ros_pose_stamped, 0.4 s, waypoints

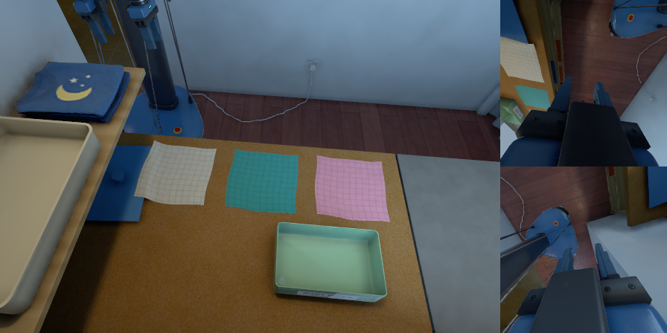R 328 109 238, 7 14 -99, 100 -3 6, 44. L 334 277 237, 11 14 -98, -99 3 -10, 44. Base. Camera 1184 713 862, -55 -7 -83, -15 99 2
right_pose: {position: {x: 0.3282, y: 0.1089, z: 0.2376}, orientation: {x: -0.715, y: -0.695, z: -0.072, w: 0.026}}
right_gripper: {position: 0.0439}
left_pose: {position: {x: 0.3336, y: 0.2772, z: 0.2374}, orientation: {x: -0.697, y: 0.712, z: 0.014, w: 0.088}}
left_gripper: {position: 0.0439}
base: {forward: 0.0000, left: 0.0000, turn_left: 0.000}

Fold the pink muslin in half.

right_pose: {position: {x: 0.3287, y: 0.1114, z: 0.2372}, orientation: {x: -0.715, y: -0.696, z: -0.071, w: 0.025}}
left_pose: {position: {x: 0.3340, y: 0.2793, z: 0.2367}, orientation: {x: -0.697, y: 0.712, z: 0.014, w: 0.087}}
base: {forward: 0.0202, left: 0.0646, turn_left: 0.005}
